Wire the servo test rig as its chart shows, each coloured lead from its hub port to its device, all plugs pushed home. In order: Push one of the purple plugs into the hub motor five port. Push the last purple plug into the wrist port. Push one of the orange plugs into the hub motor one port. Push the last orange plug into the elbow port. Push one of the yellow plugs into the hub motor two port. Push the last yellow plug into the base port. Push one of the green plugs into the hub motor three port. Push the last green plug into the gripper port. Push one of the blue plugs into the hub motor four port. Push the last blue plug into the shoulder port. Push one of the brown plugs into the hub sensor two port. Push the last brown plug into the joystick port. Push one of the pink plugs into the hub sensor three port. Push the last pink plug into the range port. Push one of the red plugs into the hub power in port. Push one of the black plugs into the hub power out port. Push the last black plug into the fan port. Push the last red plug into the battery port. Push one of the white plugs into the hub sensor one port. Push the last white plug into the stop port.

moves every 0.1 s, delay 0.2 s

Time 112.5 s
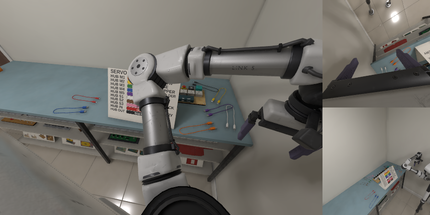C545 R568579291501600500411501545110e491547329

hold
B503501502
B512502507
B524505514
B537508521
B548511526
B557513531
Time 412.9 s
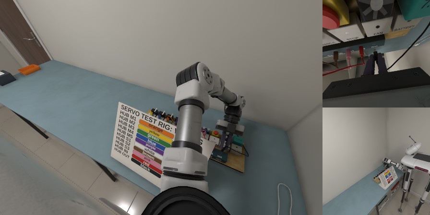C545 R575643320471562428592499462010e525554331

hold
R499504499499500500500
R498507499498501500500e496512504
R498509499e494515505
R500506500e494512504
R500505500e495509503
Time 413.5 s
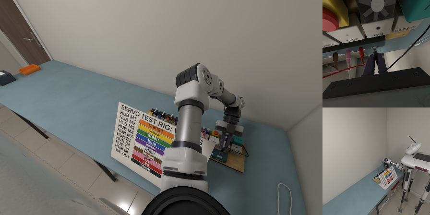C545 R574645320470562427592498461010e525556331

R500504500e495509503
R500505499e495508502
R500505500e495509502
R500505500e496511503
R500506500e494509502
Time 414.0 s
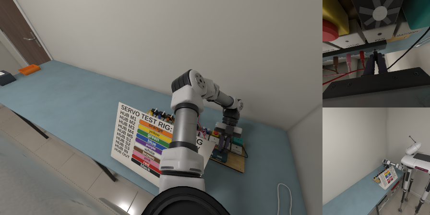C545 R574647320470561427592498461010e522562333

R500507499501500499500e494510503
R500508499e495508502
R500509499e497508502
R500511499
R500510499
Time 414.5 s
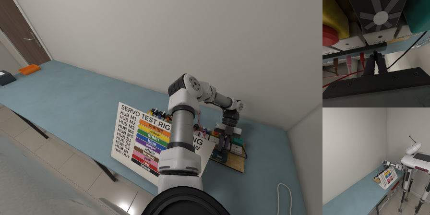C545 R574648320470561427592498461010e520566334

R499510499
hold
hold
R500507499
R500503499
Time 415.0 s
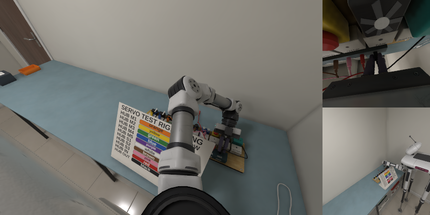C545 R575650320470561426592497461010e520568335

R500501499501500500500
R500500499
R500503500
R499506500
R500505500
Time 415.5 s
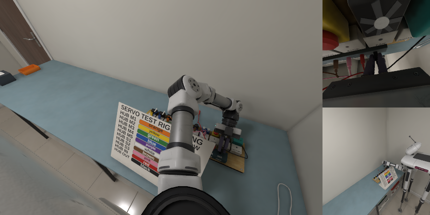C545 R574649320470561427592498461010e520567334

R500503499
R500502499
hold
hold
R500500500500500500500
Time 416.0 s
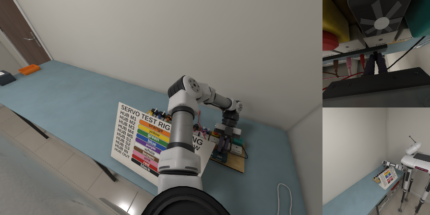C545 R574649320470561427592498461010e520568335

hold
hold
hold
R500500500500500500510
R500500500500500500509
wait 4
R500500501
R501498503
R502494505
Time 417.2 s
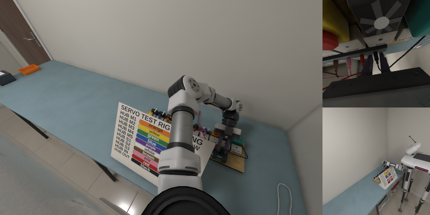C545 R574649320470561427592498461019e520567335

R504485509
R506476513502499499500
R509468517506498498500
R512465520511497497504
R516465522519496495500e491464492
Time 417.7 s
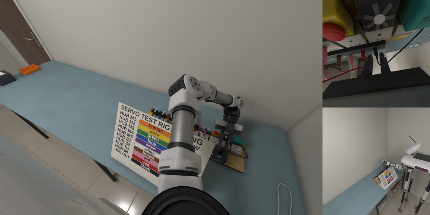C545 R576644323471562427592498461019e520565334

R520469523526494493500e484467493
R525475524532491492500e479474494
R530482526535487493500e482481495
R535489526536483495500e493488496
R538495525534480497500e505497498
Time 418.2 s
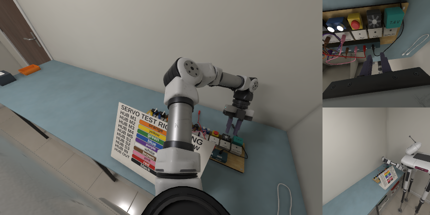C545 R584628334483586451595501470023e515550331

R542500524533477499500e518508501
R542502523530475500500e529509500
R539503520527477500500e535511499
R530503516522481500500e533506496
R520503511515487500500e525501495
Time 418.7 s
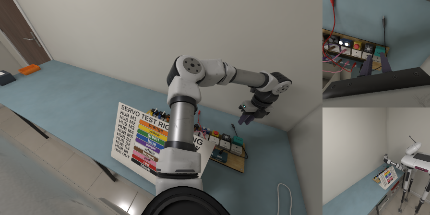C545 R604626346495600503600505507023e519550330

R511502507509492500500
R505501503505496500500
R502501501
hold
hold
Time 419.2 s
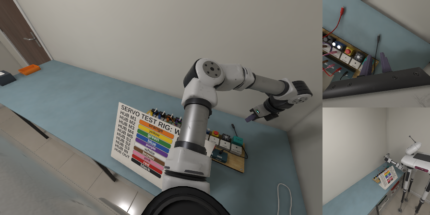C545 R613627352492596526596500529023e530550328

R500500500
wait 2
R500501501
R499506504503501501500
R497515511508503502500
R496525517514506503500
R496533522518509503500e505511502
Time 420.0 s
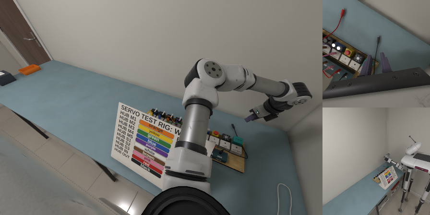C545 R613628353491595529596500529023e531551328

R497537523520512503500e506515503
R499538520519515503500
R501534514517517503500
R502528508514516502500
R502520503510512501500
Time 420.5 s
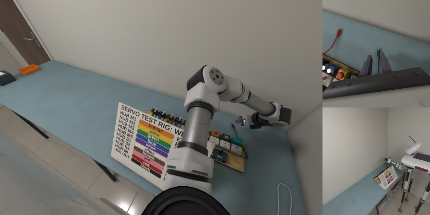C545 R612645363495582557600499510023e534556329

R502511500505507500500
R501504500
hold
hold
hold
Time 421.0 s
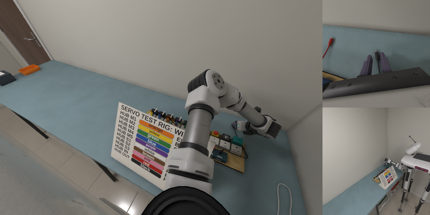C545 R613652364503575567600500495023e535559329

R500503501
R500507503
R499512504501500500500
R499515505
R500516504
R500514504
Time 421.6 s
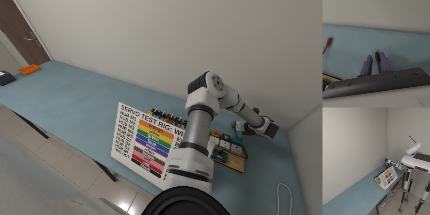C545 R612655365503574567600500495023e535561330

R500509502
R499505501
R500502500
hold
R500500501500499500477
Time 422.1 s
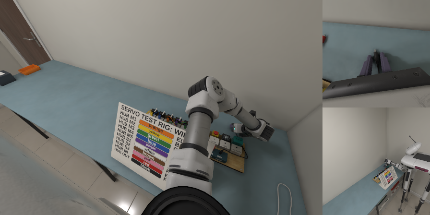C545 R612660367503574567600500495023e536565330

hold
hold
hold
hold
hold
hold
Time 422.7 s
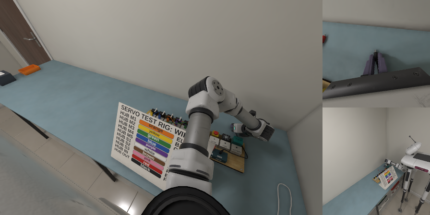C545 R612660367503574567600500496010e537566330

hold
R500496500497501501500
R500491499494501501500
R500481499488502501500
R500473497482504501500
R498461496476505502500
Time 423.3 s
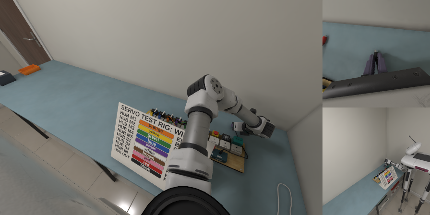C545 R612658367503578563600501495010e535564330

R497452492472506503500
R495444489469508504500
R492441485468509505500
R486441481469510506500
R481444476471512507500
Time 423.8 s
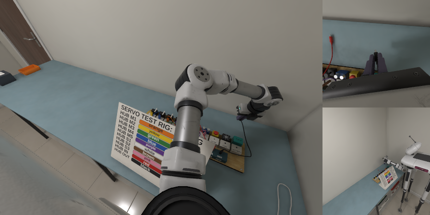C545 R611636363503597524599501484010e525556331

R478451473474512507500
R477460474478511506500
R480473480485508505500
R486483486490506504500
R493492492
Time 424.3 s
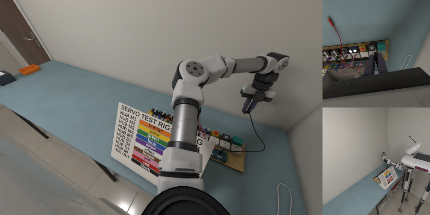C545 R601611352493598481594500465010e521552331

hold
hold
hold
hold
R499503499499500501500
